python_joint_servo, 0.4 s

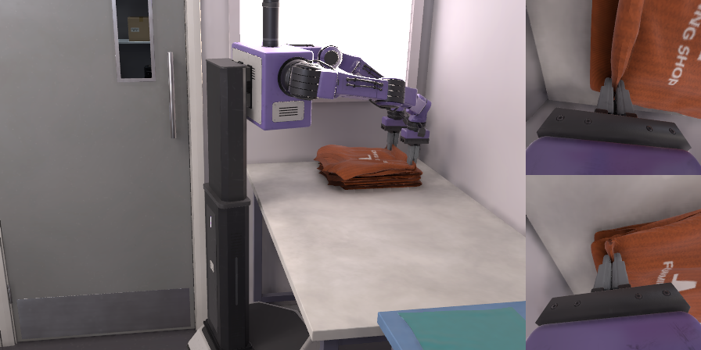R joints 82 7 74 50 -58 -87 -11, 601 -54 92, -4 0 -100, -98 18 4, 6. L joints 98 -10 1 42 19 -68 108, 638 147 91, -4 1 -100, -98 19 4, 9. Torso joints 836. Base. Camera -668 -1877 744, 33 89 -31, 94 -34 1
right.servo_j([1.428, 0.120, 1.297, 0.873, -1.019, -1.522, -0.193])
right.gripper.move(0.006)
left.servo_j([1.712, -0.177, 0.013, 0.734, 0.335, -1.192, 1.881])
left.gripper.move(0.009)
torso.move(0.836)
base.move(0.000, 0.000, 0.000)

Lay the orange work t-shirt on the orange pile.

right.servo_j([1.405, 0.101, 1.333, 0.818, -1.080, -1.512, -0.217])
right.gripper.move(0.005)
left.servo_j([1.663, -0.176, 0.008, 0.642, 0.333, -1.198, 1.885])
left.gripper.move(0.008)
torso.move(0.837)
